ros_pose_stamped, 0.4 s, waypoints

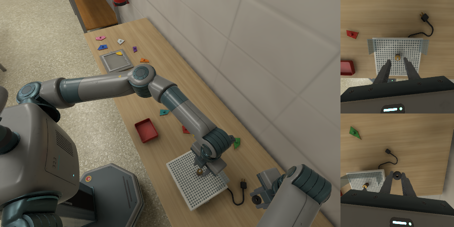R 734 -376 227, 0 0 -100, -9 -100 0, 29. L 611 -194 173, 0 0 -100, 30 -96 0, 46. Base. Camera 407 -345 902, 20 52 -83, 94 -35 1
right_pose: {position: {x: 0.7337, y: -0.3759, z: 0.2269}, orientation: {x: -0.999, y: 0.043, z: 0.000, w: 0.002}}
right_gripper: {position: 0.0286}
left_pose: {position: {x: 0.6114, y: -0.1939, z: 0.1728}, orientation: {x: -0.989, y: -0.149, z: 0.002, w: 0.002}}
left_gripper: {position: 0.0460}
base: {forward: 0.0000, left: 0.0000, turn_left: 0.000}

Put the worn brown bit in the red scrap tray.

right_pose: {position: {x: 0.7345, y: -0.3757, z: 0.2265}, orientation: {x: -0.999, y: 0.043, z: -0.001, w: 0.001}}
right_gripper: {position: 0.0003}
left_pose: {position: {x: 0.6111, y: -0.1937, z: 0.1671}, orientation: {x: -0.989, y: -0.149, z: 0.000, w: 0.000}}
base: {forward: 0.0000, left: 0.0001, turn_left: 0.000}
